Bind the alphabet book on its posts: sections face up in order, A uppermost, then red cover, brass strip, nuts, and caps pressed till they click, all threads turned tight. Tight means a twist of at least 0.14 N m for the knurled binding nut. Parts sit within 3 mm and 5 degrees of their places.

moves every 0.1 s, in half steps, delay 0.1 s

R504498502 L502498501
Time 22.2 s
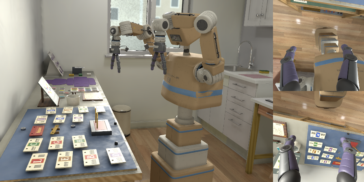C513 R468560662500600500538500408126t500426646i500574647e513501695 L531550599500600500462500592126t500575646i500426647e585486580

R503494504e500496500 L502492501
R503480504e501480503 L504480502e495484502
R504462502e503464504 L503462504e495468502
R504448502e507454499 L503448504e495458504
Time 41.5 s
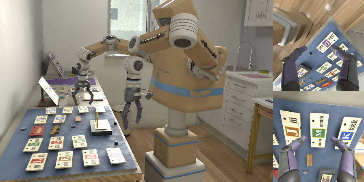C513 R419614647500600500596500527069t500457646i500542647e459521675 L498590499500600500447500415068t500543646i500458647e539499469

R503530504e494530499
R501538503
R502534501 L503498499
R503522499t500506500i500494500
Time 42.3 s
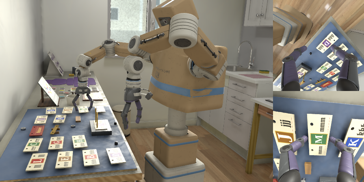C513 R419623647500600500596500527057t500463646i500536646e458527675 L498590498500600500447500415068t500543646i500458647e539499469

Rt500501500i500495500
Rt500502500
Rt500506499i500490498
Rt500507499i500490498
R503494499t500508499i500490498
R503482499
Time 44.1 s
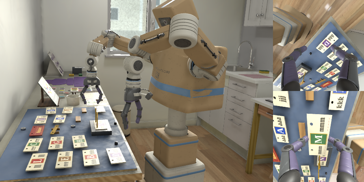C513 R441600608499600501597501524053t500464646i500534646e457509654 L498590498500600500447500415068t500543646i500458647e539499469

R555472411
R555480411
R555486411e515486413
R554496413498502499500e522484413
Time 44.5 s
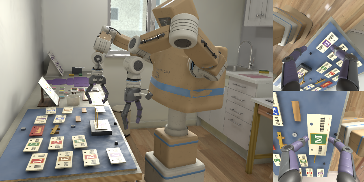C513 R452595589499600500597500523053t500464646i500534646e459506637 L498590498500600500447500415068t500543646i500458647e539499469

R550502420e523494420
R537504441
R526502462
R513500484
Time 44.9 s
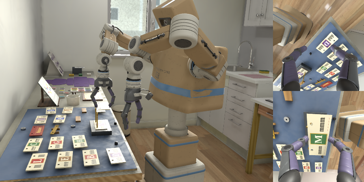C513 R460596574500600500597500523053t500464646i500534646e463505624 L498590498500600500447500415068t500543646i500458647e539499469

hold
R501498503
hold
hold
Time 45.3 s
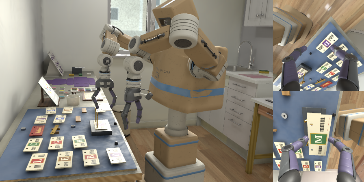C513 R461596572500600500597500523053t500464646i500534646e463505623 L498590498500600500447500415068t500543646i500458647e539499469

hold
R500498504
R499498506
hold
R502498505
hold
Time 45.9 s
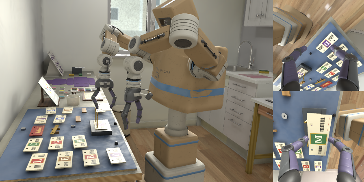C513 R461596573500600500597500523053t500464646i500534646e463505624 L498590498500600500447500415068t500543646i500458647e539499469

hold
hold
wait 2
R491502500
R479508496
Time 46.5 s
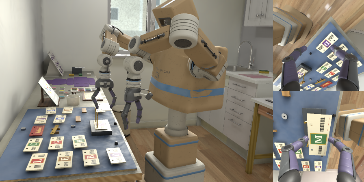C513 R460596573500600500597500523053t500464646i500534646e463506624 L498590498500600500447500415068t500543646i500458647e539499469

R478514495
R481518497
R489518499
R497514501
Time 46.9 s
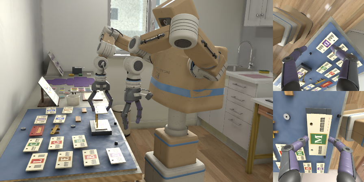C513 R456600572500600500597500523053t500464646i500534646e462509622 L498590498500600500447500415068t500543646i500458647e539499469

hold
R503502504
hold
hold
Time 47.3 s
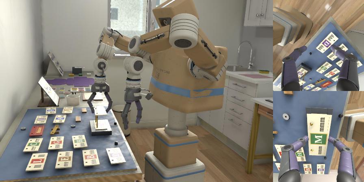C513 R456602572500600500597500523053t500464646i500534646e462510622 L498590498500600500447500415068t500543646i500458647e539499469

hold
hold
hold
R501508503
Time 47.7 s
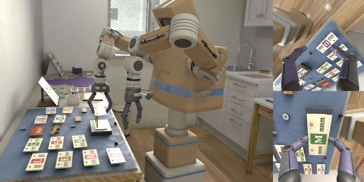C513 R456602572500600500597500523053t500464646i500534646e462510622 L498590498500600500447500415068t500543646i500458647e539499469

R501522503
R502536501
R502544501
R502550501
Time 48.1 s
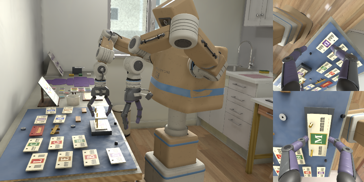C513 R456609572500600500597500523053t500464646i500534646e461514621 L498590498500600500447500415068t500543646i500458647e539499469

R503548504
R503540504
R501526503t500506499i500492499
R501514503t500502500i500497500
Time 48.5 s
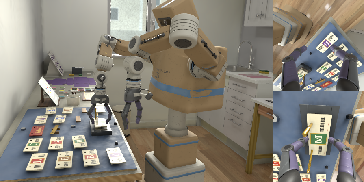C513 R456618572500600500597500523054t500464646i500534646e460520619 L498590498500600500447500415068t500543646i500458647e539499469

R501504503t500499500i500501500
Rt500497500i500503500
Rt500495500i500505500
Rt500494500i500508501
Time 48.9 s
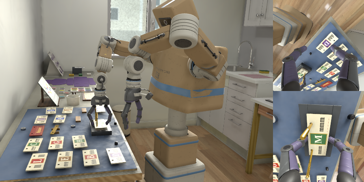C513 R456618572500600500597500523058t500461646i500535646e460521619 L498590498500600500447500415068t500543646i500458647e539499469

Ri500510501
Ri500511501
Rt500500499i500511501
R504498502t500501500i500511501
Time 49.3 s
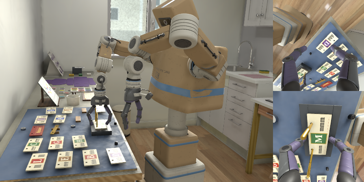C513 R455618572500600500597500523065t500457646i500538646e460521619 L498590498500600500447500415068t500543646i500458647e539499469

R504488502i500511500
R503470504
R503442504i500500499
R502418501i500495500
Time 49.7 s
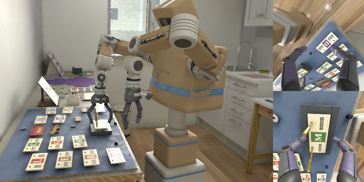C513 R456612572500600500597500523074t500458646i500548646e460517620 L498590498500600500447500415068t500543646i500458647e539499469

R502406501i500494500e517438506
R501408503
R503432504
R501454503
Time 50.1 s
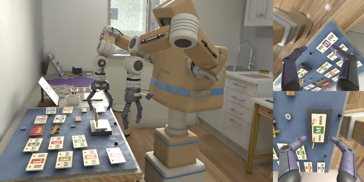C513 R456595572499600499597501523069t500458646i500543646e463505623 L498590498500600500447500415068t500543646i500458647e539499469

R501476503
hold
hold
hold
B500500498
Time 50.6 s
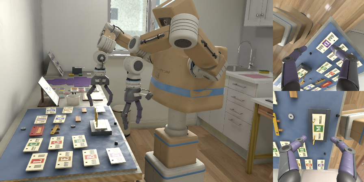C513 R456592572500600500597500523068t500458646i500542646e464504623 L498590498500600500447500415068t500543646i500458647e539499469

B499501491
B498502481
B497503470
B496503460
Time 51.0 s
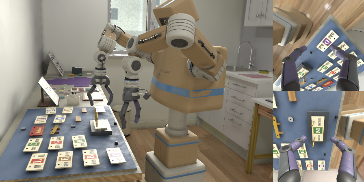C513 R456592577500600500598500518068t500458646i500542646e467504628 L494590501500600500443500418068t500543646i500458647e534499470

B495504451
B495505444
B494506435
R502498501 B493506428
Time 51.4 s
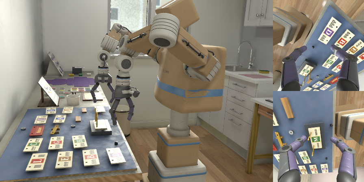C513 R459592592500600500600500501068t500458646i500542646e477504641 L484590511500600500430500428068t500543646i500458647e518499475

B493506425
B493507421
B492508417
B492507418
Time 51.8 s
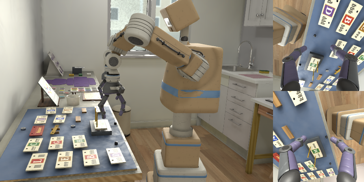C513 R467592613500600500598500479068t500458646i500542646e496504656 L473590529500600500416500446068t500543646i500458647e498499485

B492507416
B492507419
B493507422
B493507427
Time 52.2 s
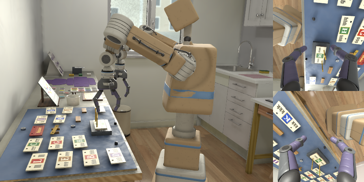C513 R480592633500600500590500456068t500458646i500542646e519504668 L467590549500600500405500468068t500543646i500458647e480499501

B493506431
B494506437
B495505446
B496504455
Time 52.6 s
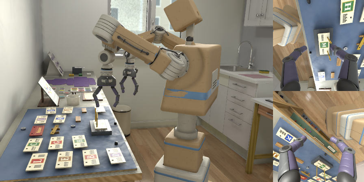C513 R494592645500600500580500440068t500458646i500542646e538504672 L465590565500600500401500486068t500543646i500458647e469499515

B496503464
B497502474
B499501484
hold
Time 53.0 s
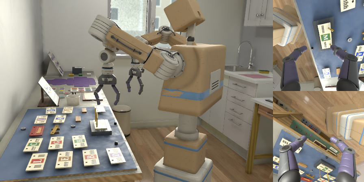C513 R500592650500600500575500434068t500458646i500542646e547504673 L465590573500600500400500494068t500543646i500458647e465499522

hold
hold
hold
hold
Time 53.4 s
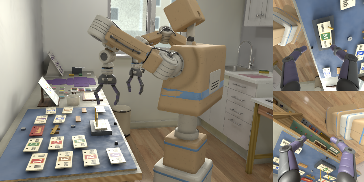C513 R500592650500600500575500434068t500458646i500542646e547504673 L465590573500600500400500494068t500543646i500458647e465499523

hold
L496500487
L485504468500498500500
L470512440
L458516420500496500500
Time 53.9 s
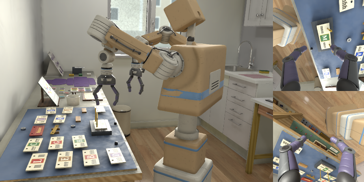C513 R500592650500600500575500434068t500458646i500542646e547504673 L462591569500600500400500493068t500543646i500458647e464501516

L451520407
L450520405499496502500e503522425
L451520403499496502500e508522428
L450518405499496502500e511524431
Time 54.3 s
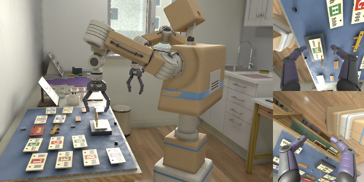C513 R500592650500600500575500434068t500458646i500542646e547504673 L451596549500600500400500491068t500543646i500458647e464506498

L450518405499496502500e511528438
L450520405499496502500
L450520405499496502500e510538449
L449520402497496501500e509540455
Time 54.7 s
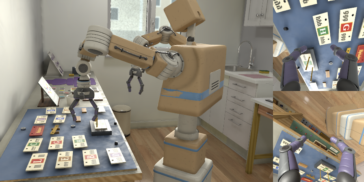C513 R500592650500600500575500434068t500458646i500542646e547504673 L440601529500600501401500488068t500543646i500458647e467513484

L451518407497496501500e509528469
L451518407499496502500e507526477
L449518406499496502500e505526482
L448518404499496502500e496530494
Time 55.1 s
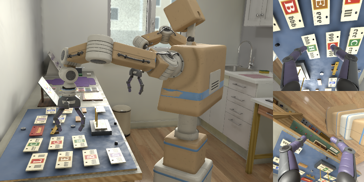C513 R500592650500600500575500434068t500458646i500542646e547504673 L429606509501600501401501485068t500543646i500458647e469519478

L449518406498496504500e491526504
L447518405498496504500e485522517
L450518409499496502500e475526532
L454516415497496501500e464530553
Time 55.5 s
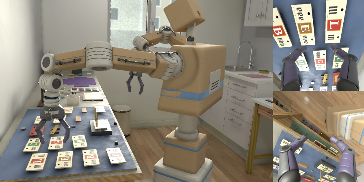C513 R500592650500600500575500434068t500458646i500542646e547504673 L417611488501600501402501482068t500543646i500458647e467524480

L465512437e465532559
L475504462e471530552
L489500483e483520534
Le491512518
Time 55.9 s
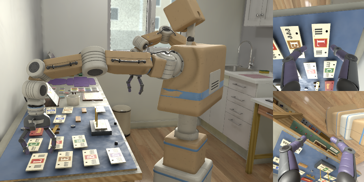C513 R500593650500600500575500434068t500458646i500542646e547504673 L410613476501600500402501481068t500543646i500458647e462530489

hold
hold
hold
hold
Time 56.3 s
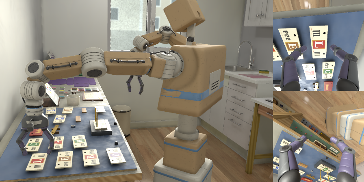C513 R500592650500600500575500434068t500458646i500542646e547504673 L409614476500600500402500481068t500543646i500458647e462530489

L506496505
L508494506
hold
hold
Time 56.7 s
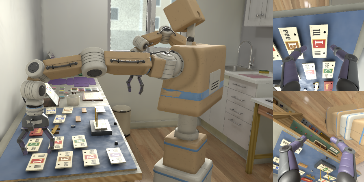C513 R500592650500600500575500434068t500458646i500542646e547504673 L410613476500600500402500481068t500543646i500458647e462529489

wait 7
L506498501
hold
hold
hold
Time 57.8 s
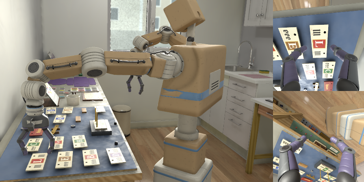C513 R500592650500600500575500434068t500458646i500542646e547504673 L410614476500600500402500481068t500543646i500458647e462530488

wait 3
L505504503
L504516505501502503500
L502530505
L502536505500502500500
L502532505500502500500e490534524
